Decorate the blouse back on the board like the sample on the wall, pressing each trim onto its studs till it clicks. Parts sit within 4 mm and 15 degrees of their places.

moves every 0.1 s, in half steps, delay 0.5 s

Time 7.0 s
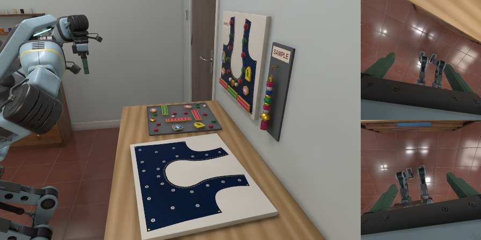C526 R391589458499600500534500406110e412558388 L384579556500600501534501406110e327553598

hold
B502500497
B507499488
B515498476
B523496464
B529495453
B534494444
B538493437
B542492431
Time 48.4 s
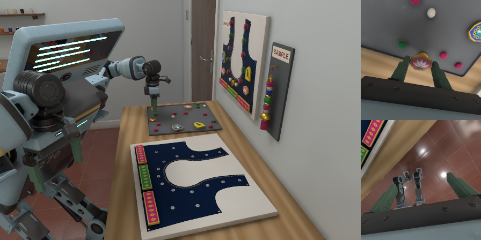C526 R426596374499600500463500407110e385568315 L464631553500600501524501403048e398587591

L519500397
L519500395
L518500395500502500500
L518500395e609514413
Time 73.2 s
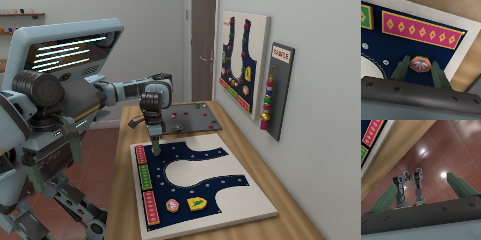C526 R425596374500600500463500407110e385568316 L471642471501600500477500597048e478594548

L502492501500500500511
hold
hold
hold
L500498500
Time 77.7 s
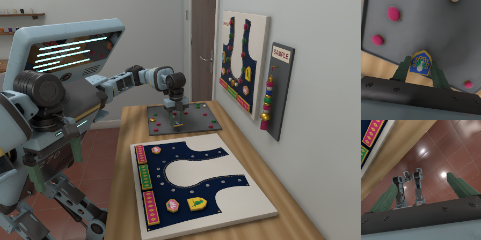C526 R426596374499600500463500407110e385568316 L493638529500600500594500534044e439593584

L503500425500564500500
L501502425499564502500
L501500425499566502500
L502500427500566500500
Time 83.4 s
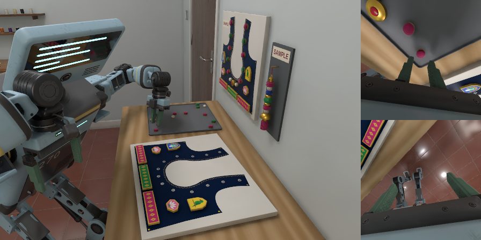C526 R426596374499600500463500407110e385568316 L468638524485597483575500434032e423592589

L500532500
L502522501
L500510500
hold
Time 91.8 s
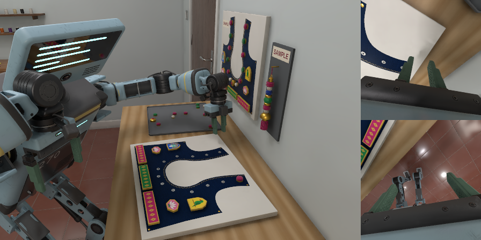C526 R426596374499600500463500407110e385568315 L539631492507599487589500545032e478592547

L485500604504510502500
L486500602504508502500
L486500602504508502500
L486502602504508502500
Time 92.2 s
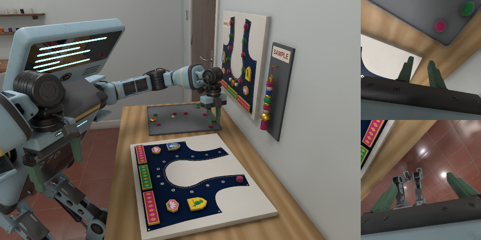C526 R426596374499600500463500407110e385568315 L536631515505599489592500540032e470592560

L486502602504508502500
L486500602504508502500
L486500602504508502500
L486504602504508502500
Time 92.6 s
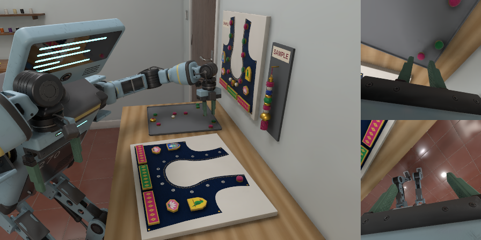C526 R426596374499600500463500407110e385568315 L533631538503600492594500533032e461593569

L486508602504508500500
L485514604506508500500
L487520600504508502500
L487522594504508502500
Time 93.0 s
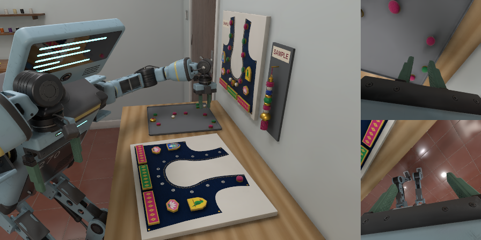C526 R426596374499600500463500407110e385568315 L530631564501600494597500526032e454593575

L488518586504508500500
L491512570504508500500
L494506552
L497502529503502499500
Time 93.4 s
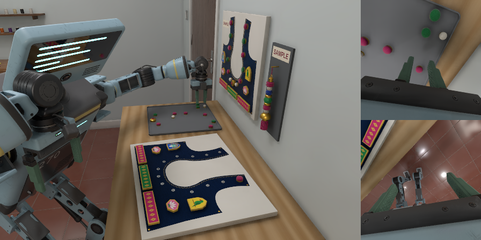C526 R426596374499600500463500407110e385568315 L527634584500600497598500521032e451593577

hold
L501500503
hold
hold
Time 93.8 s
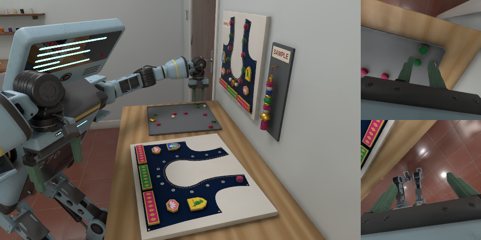C526 R426596374499600500463500407110e385568315 L525637603500600499599500515032e454593575

L501516503
L501532503
L501536503
L499530502
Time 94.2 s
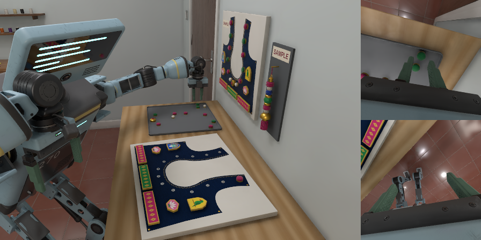C526 R426596374499600500463500407110e385568315 L525637605500600500599500515032e454593575

L500520500
L500510500
L500504500
hold
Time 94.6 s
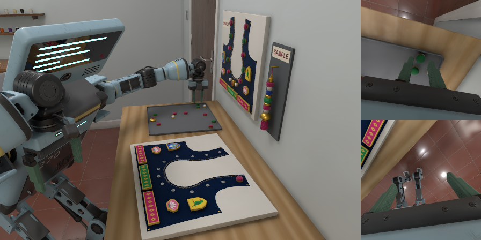C526 R426596374499600500463500407110e385568316 L525642605500600500599500515032e454594575

hold
L500500500500500500468
hold
hold
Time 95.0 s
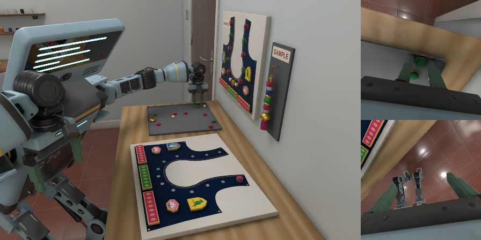C526 R426596374499600500463500407110e385568316 L525646605500600500599500515032e454596575

hold
L500498500
L500484500
L501468498
L501452483
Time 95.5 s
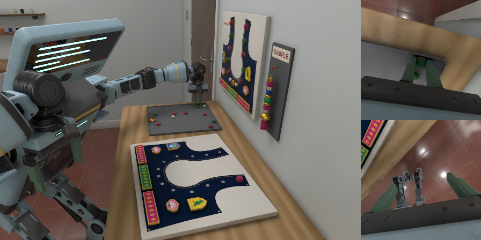C526 R426596374499600500463500407110e385568316 L525646605500600500599500515022e454596575

L501442466
L504450437
L507466410
L506484396
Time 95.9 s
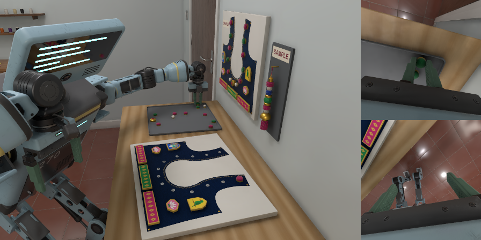C526 R426596374499600500463500407110e385568315 L525644605500600500599500515021e454595575

L505496394
L506502392
L506502390
L508500391
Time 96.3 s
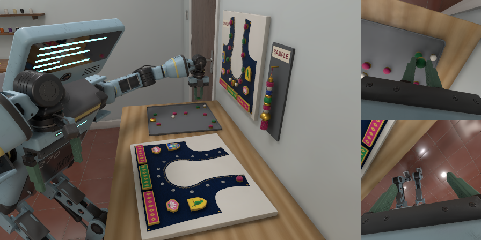C526 R426596374499600500463500407110e385568316 L526632595501600500599499515021e452593577

L508500393
L507500395e530496480
L506500392
L506500392
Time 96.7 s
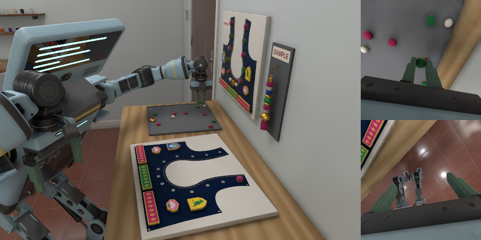C526 R426596374499600500463500407110e385568316 L526631571501600500599499515021e451594577

L505502394
L508500393
L508498393
L505500394
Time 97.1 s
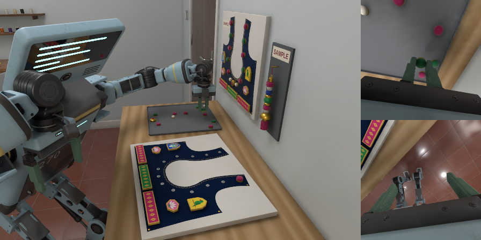C526 R426596374499600500463500407110e385568316 L528631544500600500599500515021e458594572

L505500394502502501500e544494445
L507500395
L507498395
L506500392
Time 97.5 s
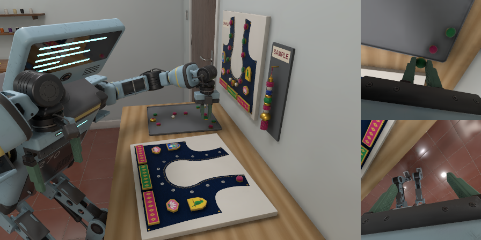C526 R426596374499600500463500407110e385568316 L529631520500600500599500515021e467595563

L505500394
L506500392
L508500393
L507500395
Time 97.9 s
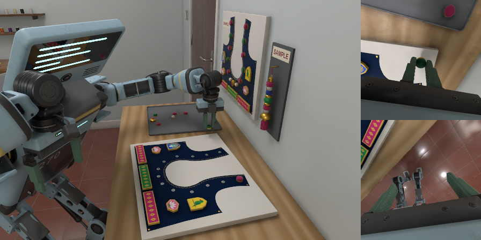C526 R426596374499600500463500407110e385568316 L530631497500600501599500514021e477594550

L505500394
L505500394
L507500395
L507500395
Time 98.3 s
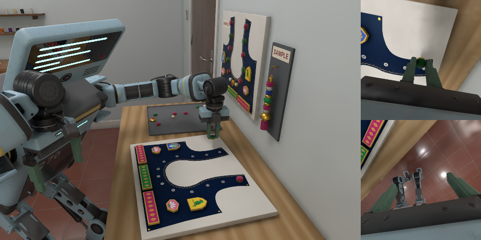C526 R426596374499600500463500407110e385568316 L531631473500600500599500514021e485594532

L504498396
L505498405
L505500415
L503500436
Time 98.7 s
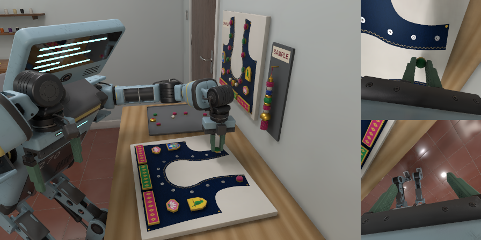C526 R426596374499600500463500407110e385568316 L532632449499600500599500514021e488593510

L501500457
L502500479
hold
hold
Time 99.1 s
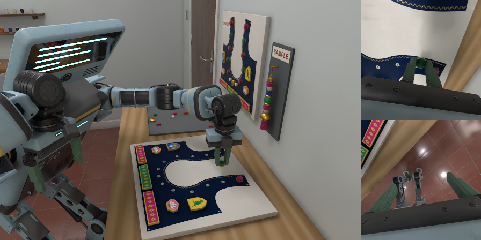C526 R426596374499600500463500407110e385568316 L533631430499600500599501514021e487590492

hold
L500524500
L502546501
L502544501
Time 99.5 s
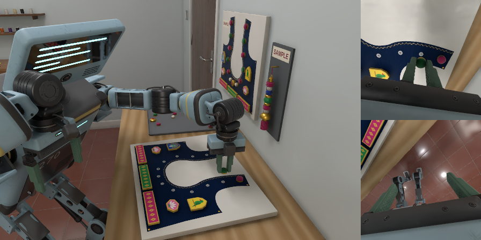C526 R426596374499600500463500407110e385568316 L533631422500600500599500514021e483589479

L502530501
L500522500
L500516500
L500520500
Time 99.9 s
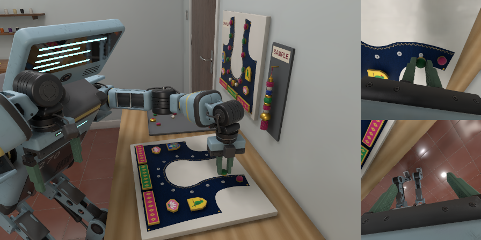C526 R426596374499600500463500407110e385568316 L533635422500600500599500514021e483590479

L502526501
L502530501
L503526499
L503512499
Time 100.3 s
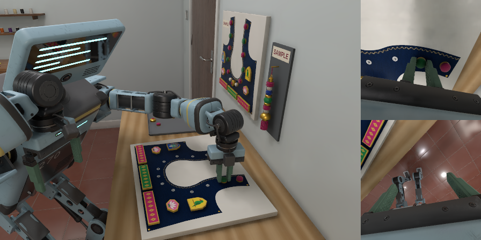C526 R426596374499600500463500407110e385568316 L533641422500600500599500514021e484594480

L503498499
L503494499
hold
hold
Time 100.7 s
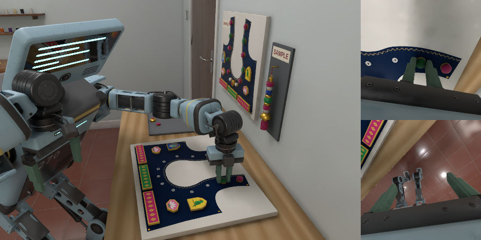C526 R425596375500600500463500407110e385568316 L533642422500600500599500514021e484595481

L503494499500498500510
hold
L500496500500500500500
hold
L500490500
